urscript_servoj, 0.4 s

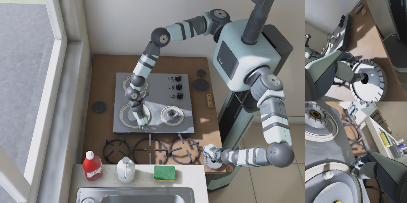R joints 92 3 33 62 0 -37 -100, 518 -7 59, 0 -7 -100, -18 98 -7, 0, tips 12 36 104, 20 44 105, 5 44 105, -8 36 47. L joints 102 68 12 121 0 -4 -140, 251 252 18, -1 0 -100, -18 98 0, 27, tips 13 -20 104, 20 -59 105, 5 -59 105, -8 -34 51. Torso joints 824. Base. Camera 853 742 1429, -26 -52 -81, -93 37 6
servoj([1.6084, 0.0524, 0.5676, 1.0808, -0.0001, -0.6532, -1.7380]) # right
rq_move(255) # right
set_thumb([0.012, 0.036, 0.104]) # right
set_index([0.020, 0.044, 0.105]) # right
set_middle([0.005, 0.044, 0.105]) # right
set_ring([-0.008, 0.036, 0.047]) # right
servoj([1.7723, 1.1828, 0.2028, 2.1067, -0.0016, -0.0693, -2.4444]) # left
rq_move(170) # left
set_thumb([0.013, -0.020, 0.104]) # left
set_index([0.020, -0.059, 0.105]) # left
set_middle([0.005, -0.059, 0.105]) # left
set_ring([-0.008, -0.034, 0.051]) # left
set_torso([0.824])
set_base([0.000, 0.000, 0.0000])

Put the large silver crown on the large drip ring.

servoj([1.6035, 0.0542, 0.5665, 1.0774, -0.0028, -0.6535, -1.7407]) # right
set_thumb([0.012, 0.035, 0.104]) # right
set_index([0.020, 0.045, 0.105]) # right
set_middle([0.005, 0.045, 0.105]) # right
set_ring([-0.008, 0.037, 0.047]) # right
servoj([2.0367, 1.2645, 0.0768, 2.2049, 0.1373, -0.0720, -2.4332]) # left
rq_move(216) # left
set_thumb([0.015, -0.044, 0.096]) # left
set_index([0.018, -0.046, 0.101]) # left
set_middle([0.004, -0.048, 0.101]) # left
set_ring([-0.008, -0.034, 0.048]) # left
